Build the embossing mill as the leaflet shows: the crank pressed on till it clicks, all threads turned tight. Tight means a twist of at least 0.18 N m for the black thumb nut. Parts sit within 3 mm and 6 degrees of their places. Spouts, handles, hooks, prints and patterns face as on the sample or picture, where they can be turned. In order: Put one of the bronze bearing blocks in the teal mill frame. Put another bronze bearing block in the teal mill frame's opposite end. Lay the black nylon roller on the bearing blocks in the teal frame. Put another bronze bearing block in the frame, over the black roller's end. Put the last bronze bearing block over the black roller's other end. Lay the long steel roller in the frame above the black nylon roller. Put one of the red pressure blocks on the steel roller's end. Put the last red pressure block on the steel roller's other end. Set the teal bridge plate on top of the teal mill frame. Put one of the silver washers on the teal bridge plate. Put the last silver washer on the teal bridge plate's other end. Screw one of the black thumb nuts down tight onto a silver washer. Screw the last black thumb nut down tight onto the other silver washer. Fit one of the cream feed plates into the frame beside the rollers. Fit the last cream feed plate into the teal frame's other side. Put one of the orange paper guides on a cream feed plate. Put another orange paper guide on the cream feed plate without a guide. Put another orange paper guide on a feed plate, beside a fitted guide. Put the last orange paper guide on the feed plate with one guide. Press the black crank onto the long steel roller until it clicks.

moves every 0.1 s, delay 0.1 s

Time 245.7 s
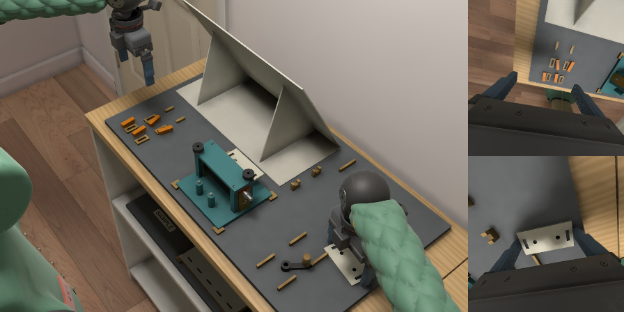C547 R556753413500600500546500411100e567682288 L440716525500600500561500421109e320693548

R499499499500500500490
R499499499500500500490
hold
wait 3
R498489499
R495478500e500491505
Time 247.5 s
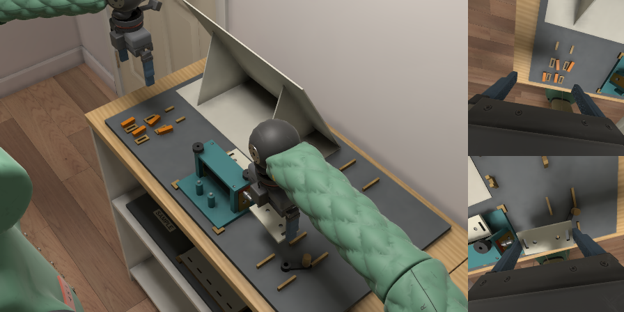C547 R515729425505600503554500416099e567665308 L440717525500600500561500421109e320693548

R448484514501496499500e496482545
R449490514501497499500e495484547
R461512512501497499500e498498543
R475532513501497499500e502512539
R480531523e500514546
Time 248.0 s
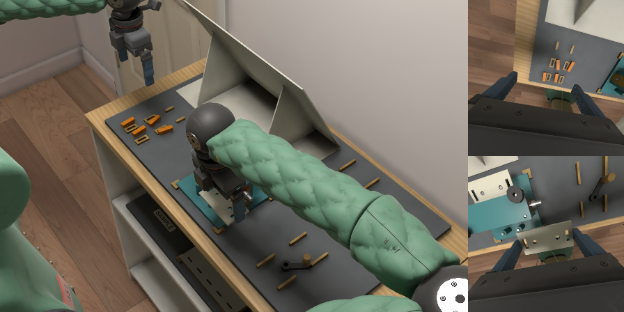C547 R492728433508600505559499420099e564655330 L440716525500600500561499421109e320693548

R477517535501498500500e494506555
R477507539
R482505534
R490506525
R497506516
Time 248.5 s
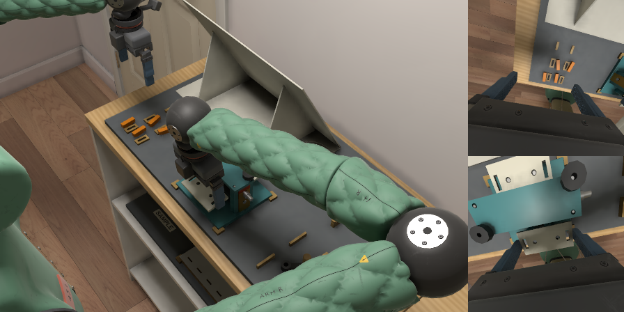C547 R482737450508600506561499421099e562658354 L440717525500600500561499421109e320693548

R500504507
hold
hold
hold
hold
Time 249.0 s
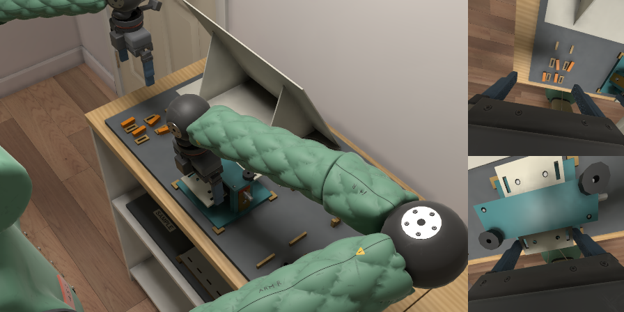C547 R481739453508600506561500421099e561660359 L440716525500600500561500421109e321693548

hold
R500498498
hold
R500498498
hold
hold
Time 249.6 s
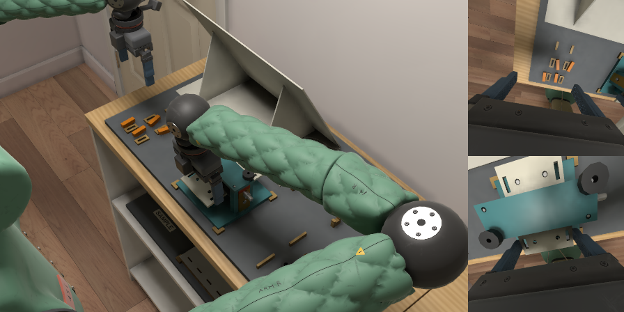C547 R482739453508600506561500421099e561660359 L440716525500600500561500421109e321693548

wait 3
R500500499
R500502499
R501502500500501500500
hold
R501499500
R500500499
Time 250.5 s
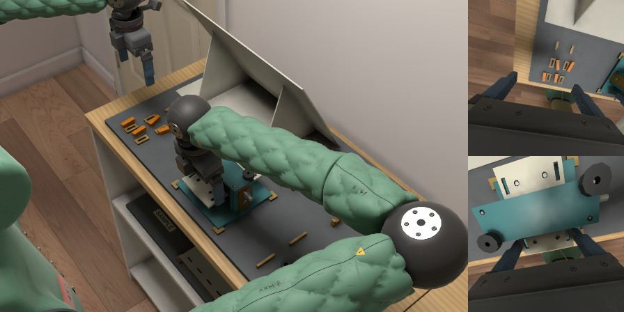C547 R482740454508600506561500420099e561661359 L440716525500600500561500421109e321693548

R500500499499500501500
R499500499497500504500
R499501499496500506500
R500502498496500506500
hold
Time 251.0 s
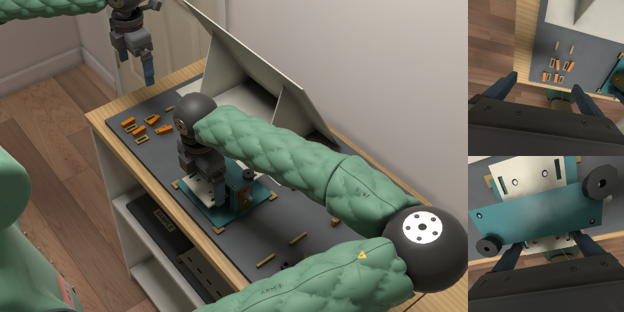C547 R482741454502600501561500420099e562663359 L440716525500600500561500421109e321693548

R499499498499500501500e500503503
Re499501504
hold
hold
R499499499500500500510
hold
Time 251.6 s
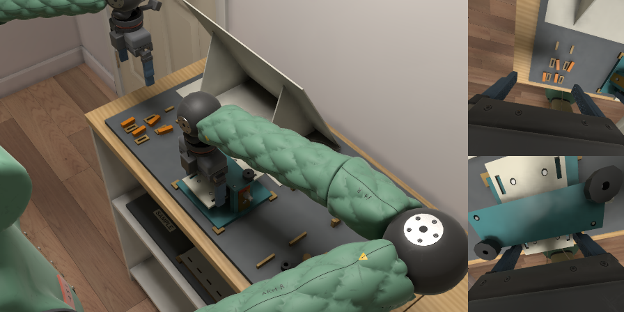C547 R482741454500600500561500420099e562664359 L440716525500600500561500421109e320693548

hold
hold
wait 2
R501489498 L504506494500501500500
R502479496 L509514488500503500460
R509470489e501488483 L515525482500506500460e517500506
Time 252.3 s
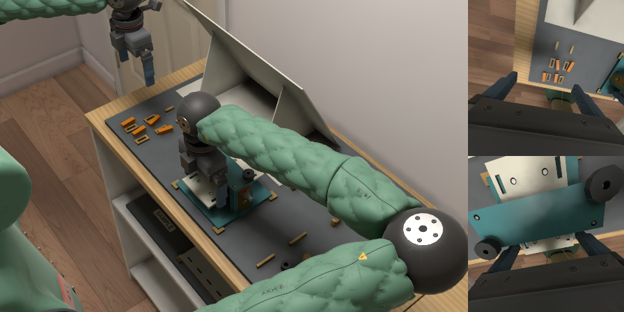C547 R482738453500600500561500420109e562662357 L441719524500600499560499420109e322694549

R517468481e504488471 L519532479500507500460
R527472471e508494457 L522536476500508500460
R533482464e510502449 L522537475501509500460
R538488460e510507444 L519534478500508500460
R538488460e508508443 L515529482500506500460
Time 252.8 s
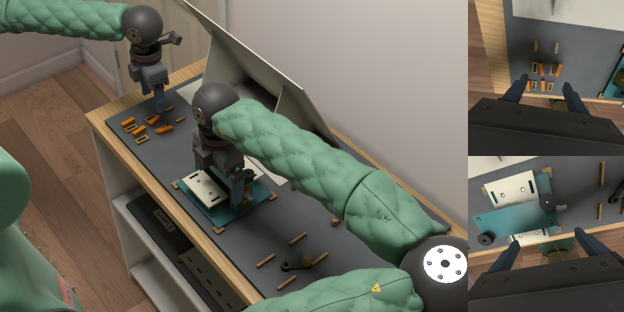C547 R492727443500600500561500420109e565659340 L450734514500600500550500413063e332694552

R537488460e505508443 L510522488500504500476
R536489461e502509445 L505515493
R536489461e500510445 L502507497500501499500
R537489460e498512445 L500501498
R537489461e496513448
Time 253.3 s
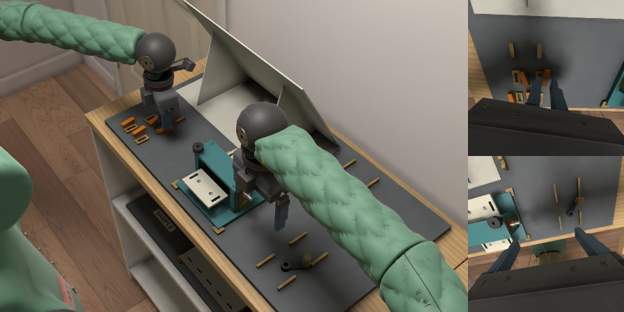C547 R514721421500600500561500421109e566663302 L455746509500600500544500410017e338697553

R537489461e493512450
R536489462e492513452
R535490463e491513455
R531492467e491511463
R525495473e492510471
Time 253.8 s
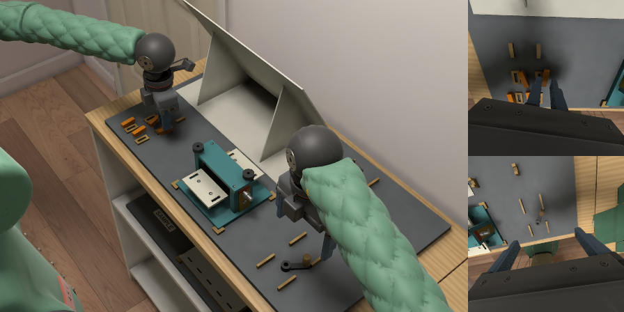C547 R533716401500600500561500420109e561669276 L455746509500600500544500410017e337697553

R517500481e495509482
R511503488
R505502494
hold
hold
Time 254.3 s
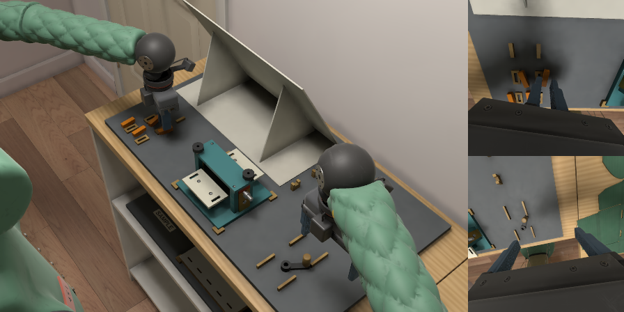C547 R540716394500600500561500420109e559672270 L455746509500600500544500410017e338697553

hold
hold
hold
L499499500
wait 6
L500503499500498500500
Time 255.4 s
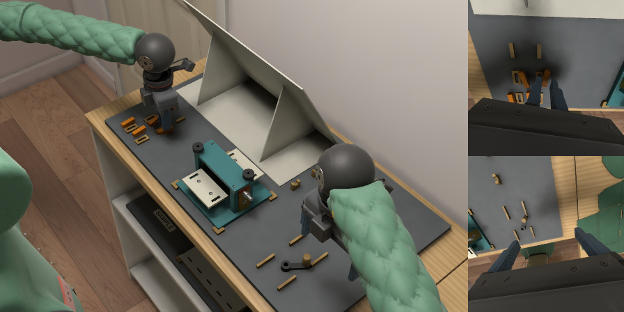C547 R540716394500600500561500420109e559672270 L455746509500600500544500410017e337697553

L500507499500496500500
L499510499500496500500
L499510499
L499507499
L500502499
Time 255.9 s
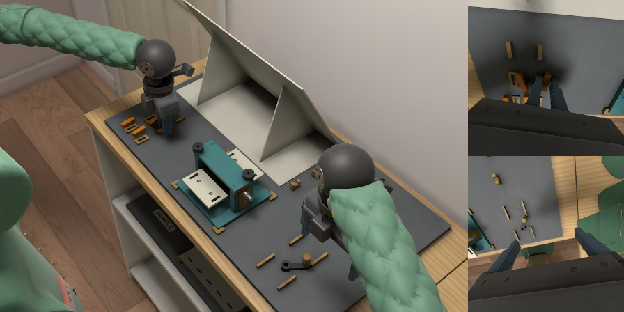C547 R540716394500600500561500420109e559672270 L455750509500600500548500412017e337698553

hold
L500499499500500500483
hold
hold
hold
hold
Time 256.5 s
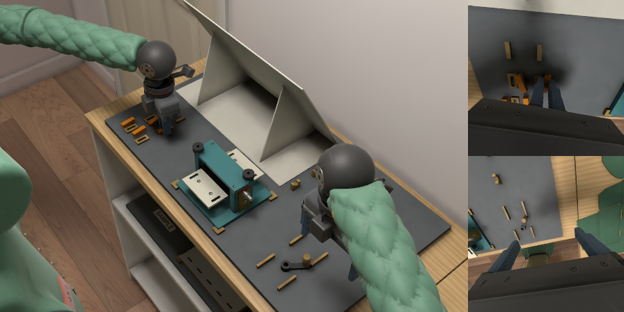C547 R540716394500600500561500420109e559672270 L455751509500600500548500412010e337699553

hold
L504490496501500501500
L510481491501499501500
L520475482501498502500
L528473475502496503500
L535471470502496503500e565484506
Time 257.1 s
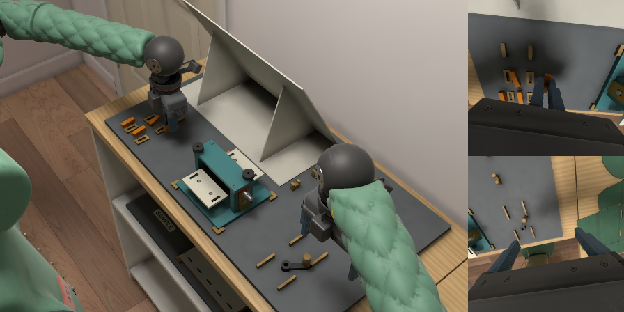C547 R540716394500600500561500420109e559672270 L461743504498600501550502413010e345697555

L537471469502496503500e566481503
L538469468502496503500e569480499
L538470468502496503500e567481496
L537471469502496503500
L536473469503496503500
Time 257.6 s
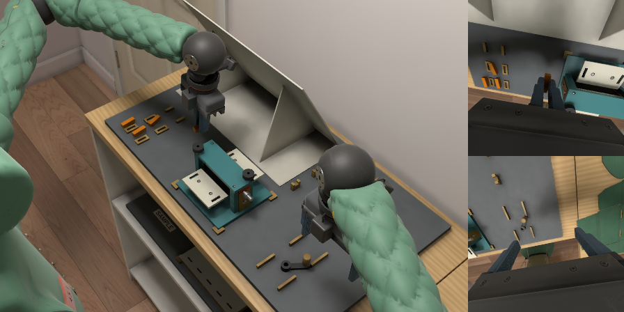C547 R541717394500600500561500420109e559672270 L481729489491600504556508417010e378686556

L535486470503496502500
L530503475502497502500
L518521485501498501500e531506493
L505530495
L498528500
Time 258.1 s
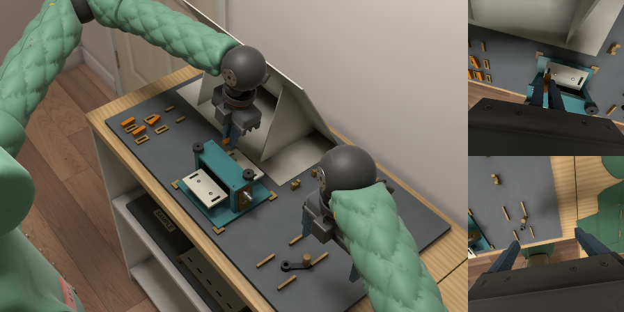C547 R541717394500600500561500420109e559672270 L496731477487599508560514421010e404683551

L497520500500500500500
L498510500
hold
hold
L499499500
